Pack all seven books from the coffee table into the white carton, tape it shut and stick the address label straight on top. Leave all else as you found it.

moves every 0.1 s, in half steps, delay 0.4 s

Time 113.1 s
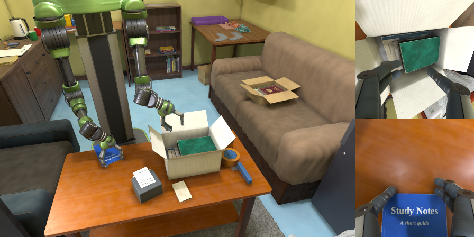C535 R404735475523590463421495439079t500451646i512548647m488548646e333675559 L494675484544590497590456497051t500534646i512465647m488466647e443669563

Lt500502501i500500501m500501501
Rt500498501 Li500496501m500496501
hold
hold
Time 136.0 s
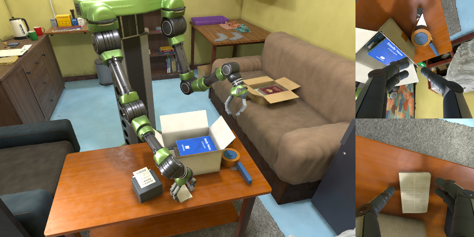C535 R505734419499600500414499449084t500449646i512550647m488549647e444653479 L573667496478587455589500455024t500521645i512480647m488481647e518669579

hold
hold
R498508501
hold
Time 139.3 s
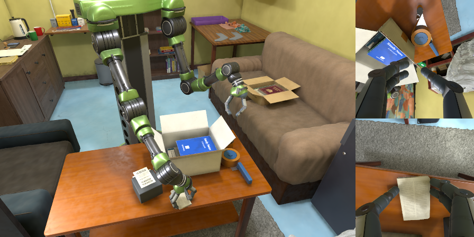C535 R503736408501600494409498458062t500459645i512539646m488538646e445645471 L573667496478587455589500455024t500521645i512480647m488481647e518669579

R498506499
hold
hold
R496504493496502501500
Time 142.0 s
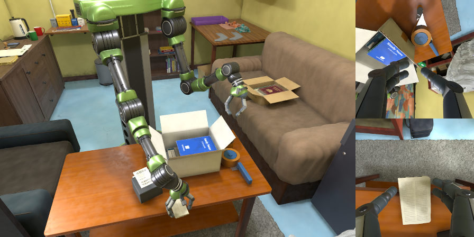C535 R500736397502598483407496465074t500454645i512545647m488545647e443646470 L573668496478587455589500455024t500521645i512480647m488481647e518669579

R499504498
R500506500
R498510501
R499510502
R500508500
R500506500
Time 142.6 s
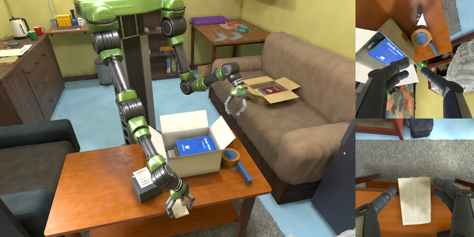C535 R500736397502598483407496465075t500453645i512545646m488546647e443645469 L573668496478587455589500455024t500521645i512480647m488481647e518669579

hold
hold
hold
Rt500505500i500496500m500496500
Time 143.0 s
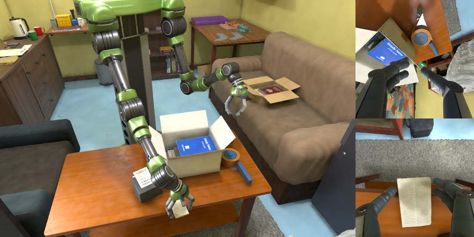C535 R500737397502598483407496465075t500453645i512545646m488546647e444644468 L573668496478587455589500455024t500521645i512480647m488481647e518669579

Ri500495500m500495500
Rt500505500i500495500m500495500
Rt500504500i500495500m500495500
Rt500504500i500497500m500497500
Rt500508500i500494500m500495500
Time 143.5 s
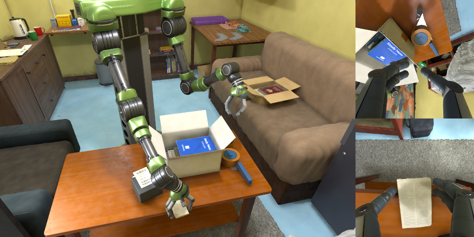C535 R500737397502598483407496465074t500454645i512545646m488545647e444643468 L573668496478587455589500455024t500521645i512480647m488481647e518669579

Rt500512498i500491499m500492499
hold
Rt500511499i500490499m500491499
Rt500509499
Rt500508499i500491499m500492499
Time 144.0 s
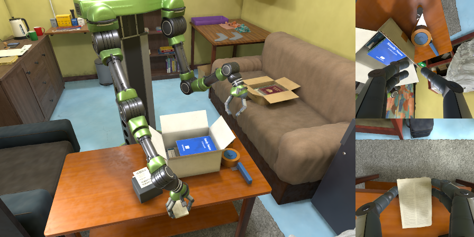C535 R500738397502598483407496465062t500460645i512540647m488539647e444643468 L573668496478587455589500455024t500521645i512480647m488481647e518669579

Ri500492499m500493499
Rt500507499i500493499m500494499
hold
Rt500507500m500495500
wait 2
R500492500t500509499m500494499
R501482502
R498474509
R496468518t500508499
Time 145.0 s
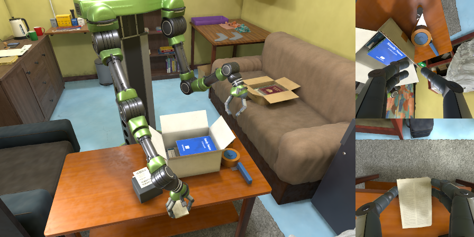C535 R500738397502598483407496465062t500460645i512539646m488539647e444643468 L573668496478587455589500455024t500521645i512480647m488481647e518669579

R494470524
R495472526
R495482520
hold
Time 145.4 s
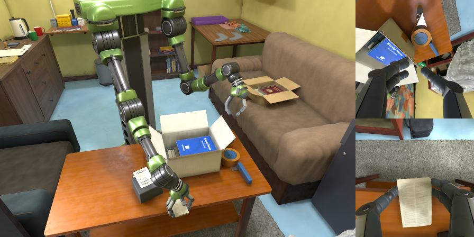C535 R500735397502598483407496465062t500460645i512540646m488539646e443646470 L573668496478587455589500455024t500521645i512480647m488481647e518669579

hold
hold
hold
R500488500
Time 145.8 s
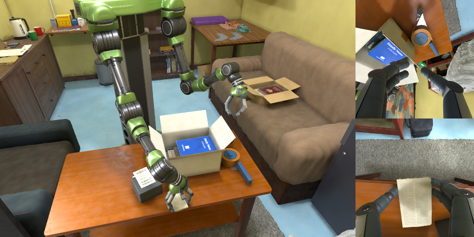C535 R499730401502598483407496465062t500460645i512540646m488539646e440653477 L573667496478587455589500455024t500521645i512480647m488481647e518669579

R502472499
R503446497498500499500
R505422497
R505404497496500499500
R507394496496500499500
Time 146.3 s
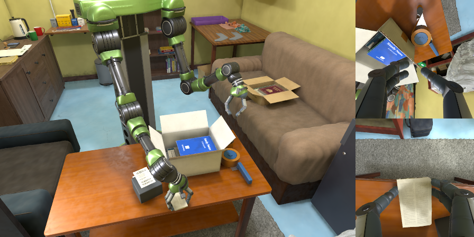C535 R499730402502598483407496465062t500460645i512540646m488539646e439654478 L573668496478587455589500455024t500521645i512480647m488481647e518669579

R508386498496500499500
R512382499496500499500
R515376500495500497500
R517372502493500498500
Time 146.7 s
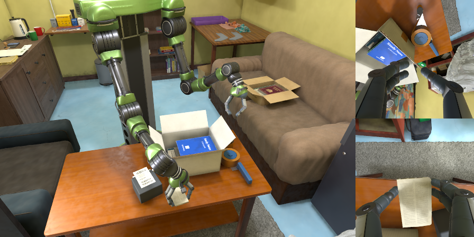C535 R500718401503598481407496465062t500460645i512540646m488539646e438656480 L573668496478587455589500455024t500521645i512480647m488481647e518669579

R518370504493500498500
R520372507491500498500
R522382519491500498500
R525394533493500498500
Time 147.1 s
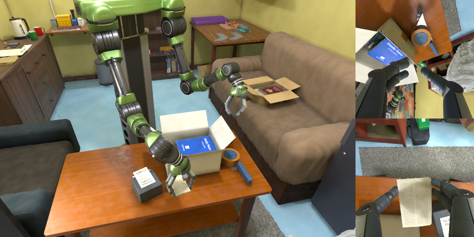C535 R502699400504598478406496465062t500460645i512540646m488539646e439656480 L573668496478587455589500455024t500521645i512480647m488481647e518669579

R527418555493502498500
R530440575493502498500
R534466598493504498500
R537484614493504498500
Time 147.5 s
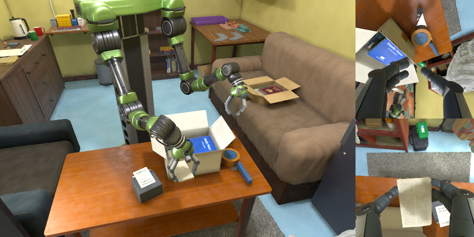C535 R505677401505596474406496465062t500460645i512540646m488539646e442653479 L573668496478587455589500455024t500521645i512480647m488481647e518669579

R537498625495504497500
R536504627495504497500
R535516625498506499500
R532526620498506499500
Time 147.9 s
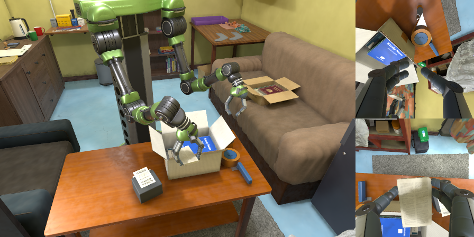C535 R510665412507595469406496466062t500460645i512540646m488539646e445655483 L573668496478587455589500455024t500521645i512480647m488481647e518669579

R530542612500506500500
R528556606
R527568601504504501500
R523576595504504501500
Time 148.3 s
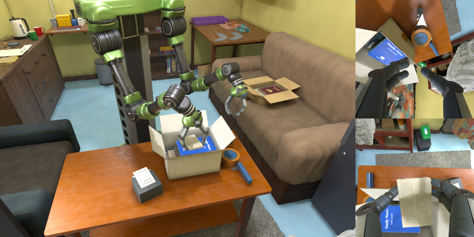C535 R517665433507594466405496469062t500460645i512540646m488539646e445662496 L573668496478587455589500455024t500521645i512480647m488481647e518669579

R522578589506504500500
R519582586506504500500
R515582571508504500500
R508584554509502502500
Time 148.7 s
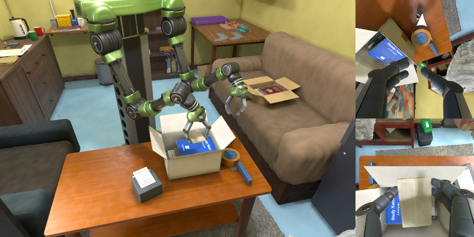C535 R522673451505594466404495472062t500460645i512540646m488539646e442667507 L573668496478587455589500455024t500521645i512480647m488481647e518669579

R503582536511502501500
R498582525511500503500
R498570515511500501500
R496558507
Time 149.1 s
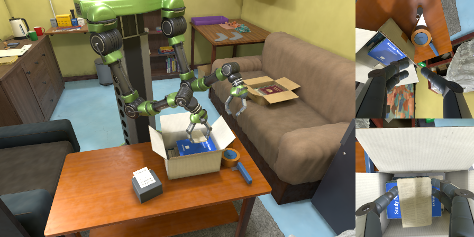C535 R525687466504595469403496474062t500460645i512540646m488539646e437670515 L573668496478587455589500455024t500521645i512480647m488481647e518669579

R497544503
R499532502
R498518501
R498510501
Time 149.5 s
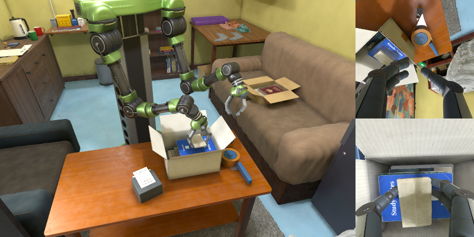C535 R526700471502597475403496475062t500460645i512540646m488539646e434671518 L573668496478587455589500455024t500521645i512480647m488481647e518669579

R498504501
hold
hold
Rt500504500i500497500m500497500
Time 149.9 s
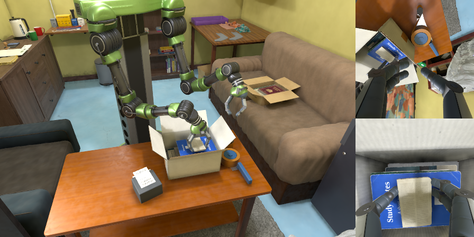C535 R526706471502597477403496474062t500460645i512540646m488539646e432672518 L573668496478587455589500455024t500521645i512480647m488481647e518669579

Rt500499500i500499500m500499500
Rt500498500i500501500m500501500
Rt500497500i500503500m500503500
Rt500497500i500503500m500503500
Rm500503500
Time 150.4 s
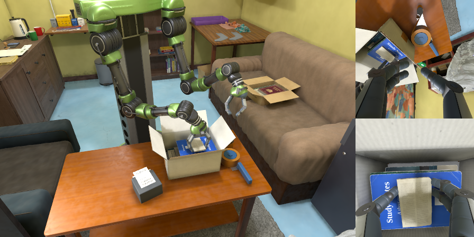C535 R526706471503597477403496474062t500460645i512540646m488539647e432672518 L573668496478587455589500455024t500521645i512480647m488481647e518669579

hold
Rt500498500m500501500
Rt500490500i500506500m500506500
Rt500489500m500506500
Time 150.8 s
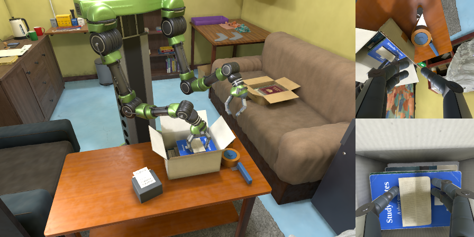C535 R526706471503597477403496474067t500458645i512543646m488542647e432672518 L573668496478587455589500455024t500521645i512480647m488481647e518669579

Rt500490500
Rt500494500
R500496500t500489499i500508500m500508500
R500484500t500487499i500510500m500510500
R499462498t500492500i500508500 L484502494500502500500
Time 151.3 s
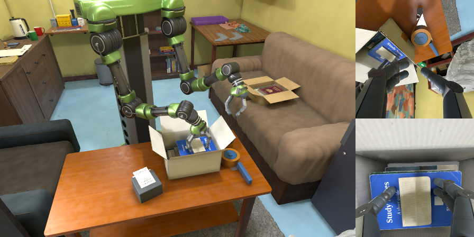C535 R526706471503597477403496474081t500449645i512548646m488547647e432672518 L573668496478587455589500455024t500521645i512480647m488481647e518669579

R498438499t500501501 L460506482500508500500
R489410497t500498501i500508500m500508500 L429508465499514498500
R473386493t500489500i500516500m500516500 L400512450497520497500
R454380483t500490501 L378514439497524497500
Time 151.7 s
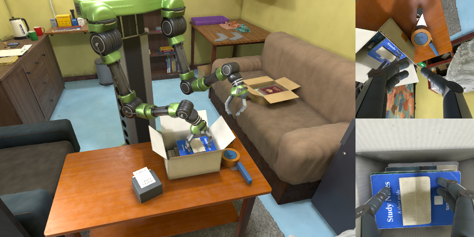C535 R526705471502597477403496474102t500437645i512556647m488556647e432672518 L573668496478587455589500455024t500521645i512480647m488481647e518669579

R438386471499498498500t500492500i500508500 L367516436497526497500
R423412450501496496500m500502500 L367514434499526498500
R407442430502494491500 L367516434499526498500
R394466412501494489500 L376514440499524498500
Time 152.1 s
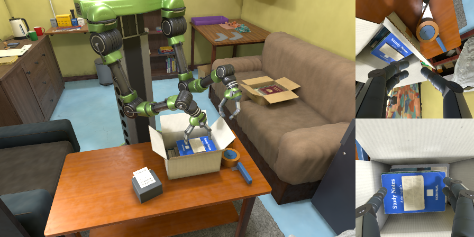C535 R523689470503597476403496474123t500430646i512569647m488569647e435671517 L561669490475587457585498448024t500521645i512480647m488481647e514669578

R386480404501492487500 L393512448498522499500
R383486401500492485500 L422508463498516499500
R383490401500490485500 L458506480
R383492401500490485500
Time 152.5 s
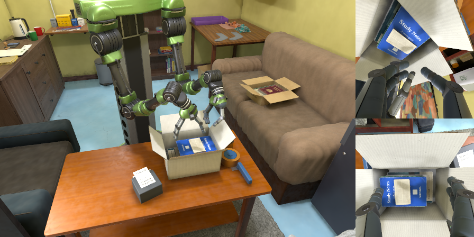C535 R510675462507597477404500472126t500425646i512574647m488574647e434671513 L539671478470587461576497436024t500521645i512480647m488481647e508670577

R383492401500490485500
R383492401500492485500
R383494403500492485500
R383494403500492485500
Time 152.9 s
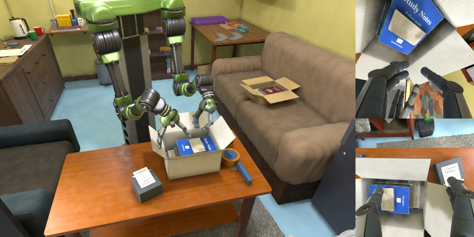C535 R491672445517596478406509467126t500425646i512574647m488574647e426671509 L526673472468587462571496429024t500521645i512480647m488481647e504670575

R381494403500494485500
R381494403497498482500
R382494405494502479500
R383496409492506477500 L499500502
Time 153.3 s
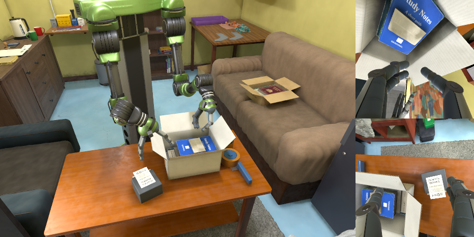C535 R472671428527594480409518462126t500425646i512574647m488574647e420670502 L526673472468587462571496429024t500521645i512480647m488481647e504670575

R388496412492508477500
R403496424493508481500
R427498445494506487500
R456500466 L501502502
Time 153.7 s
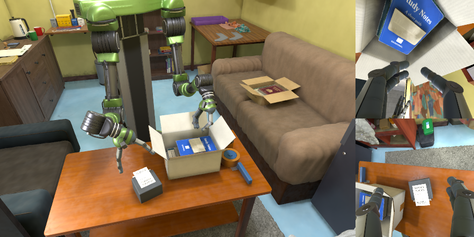C535 R452670411537590479412527460126t500425646i512574647m488574647e413667492 L526673472468587462571496429024t500521645i512480647m488481647e504670575

R479500485
R493500496
hold
hold
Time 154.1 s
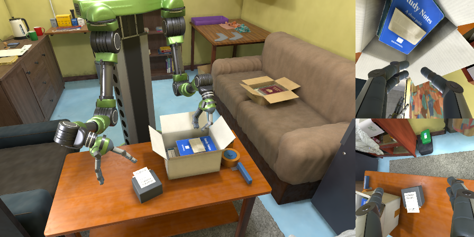C535 R436669399546585475414535463126t500425646i512574647m488574647e405664485 L526673472468587462571496429024t500521645i512480647m488481647e504670575

hold
B500505498
B501514494
B502524489
R506496507498500501500 B502534486
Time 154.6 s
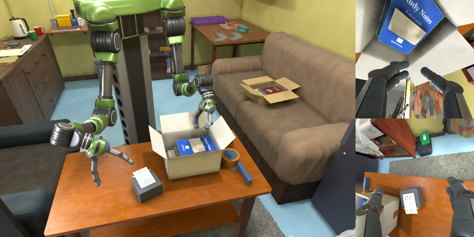C535 R435669397546585474414535463126t500425646i512574647m488574647e404663484 L526673472468587462571496429024t500521645i512480647m488481647e504670575

R503498505 B502543482
B503550479
B504556476
B505562474
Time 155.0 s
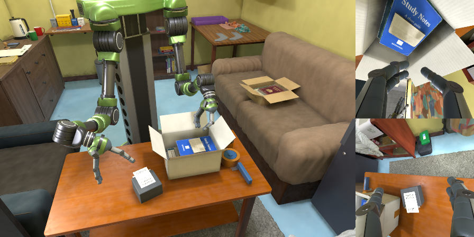C535 R436669401546585473413535465126t500425646i512574647m488574647e407663488 L529673474467587463569496428024t500521645i512480647m488481647e508670577

B506566471
B506568470
B505569470
B505569471
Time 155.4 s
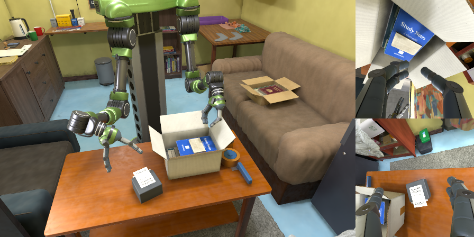C535 R442669415544585470411535471126t500425646i512574647m488574647e418663503 L540673482465587465564496423024t500521645i512480647m488481647e524670585

B505567471
B505563473
B505558475
B504552477
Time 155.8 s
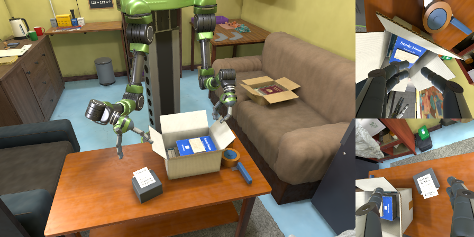C535 R452669433541585466409535479126t500425646i512574647m488574647e434663522 L555673491461587469557496418024t500521645i512480647m488481647e548670595

B503546480
B502537484
B502528488
B501518492
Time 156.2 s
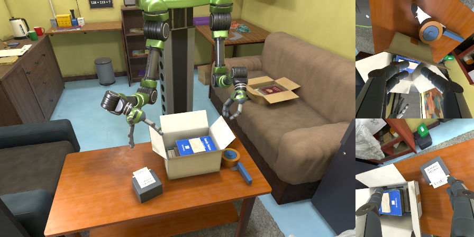C535 R462669448538585463407535486126t500425646i512574647m488574647e452663538 L569673497459587472550496414024t500521645i512480647m488481647e571670601

B500509496
hold
hold
hold
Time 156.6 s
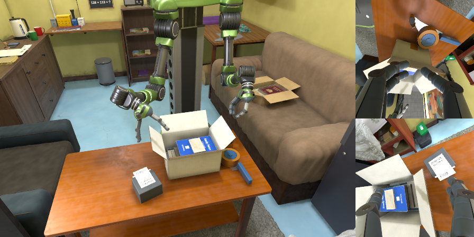C535 R468669456536585461407535490126t500425646i512574647m488574647e463663548 L577673501458587474546496411024t500521645i512480647m488481647e585670605

hold
hold
L500514500
R503504503 L495530497
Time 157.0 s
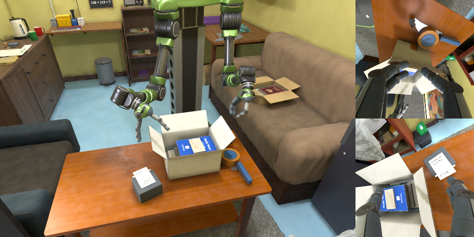C535 R467669457536585461407535490126t500425646i512574647m488574647e464663549 L577673501458587474546496411024t500521645i512480647m488481647e587670605

R518526499503494503500 L488562493
R535554499505490505500 L485586490
R543582499508486508500 L480600487
R544594503510484508500 L473592484
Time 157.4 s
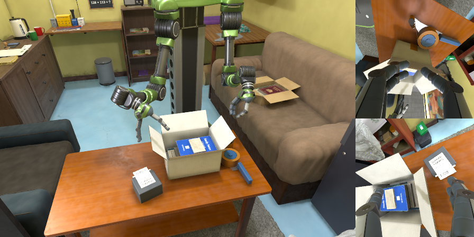C535 R468669457536585461407535490126t500425646i512574647m488574647e464663549 L577674501458587474546496411024t500521645i512480647m488481647e587670605

R552562507508486506500 L457544485498500501500
R561514511505490503500 L440490485
R570470515502494501500 L428454486498500501500
R577452519502496501500 L422444488
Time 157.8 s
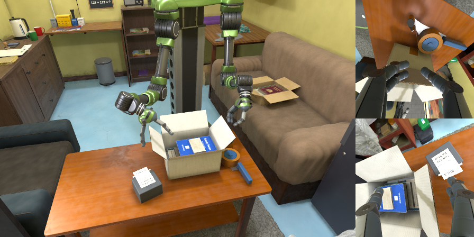C535 R473679456536587466407533486126t500425646i512574647m488574647e467664549 L574687498458587474546496411024t500521645i512480647m488481647e586671609

R584458521502496506500 L415456485
R591472522501498510500 L410472482m500499500
R594494520498498517500 L409500483
R594514520497500521500 L411524484
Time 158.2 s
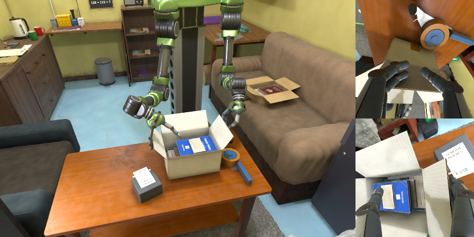C535 R483681458536589471407531482126t500425646i512574647m488574646e471665550 L564687496458587474546495411024t500521645i512480647m488481647e584671608

R588538520497500528500m500498501 L420552486
R581554518496500532500 L431568489
R571568516497500534500m500496502 L446576492m500497501
R561578513496498532500m500495502 L459574494
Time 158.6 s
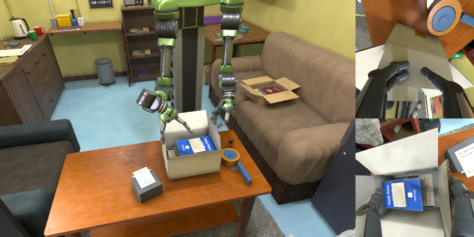C535 R498677461530591472405525481126t500425646i512574647m488576646e476666551 L549683492458587474546495411023t500521645i512480647m488481646e580669602

R547582506498500523500m500493503 L476554496m500496501
R535580501499500513500m500492503 Lm500499500
R524568498499500504500m500492503 L496516499i500497501m500501500
R515554496m500492503 Lm500501500
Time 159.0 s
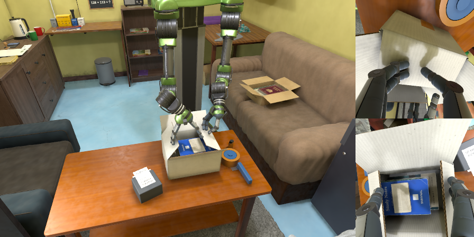C535 R511686464512595470402506480126t500425646i512574647m488578645e484668556 L538693490457587474546496411023t500521645i512481646m488481646e576668601

R508534498m500492503 Li500496502
Rm500492503
Rm500492503 Li500496502
Rm500491503
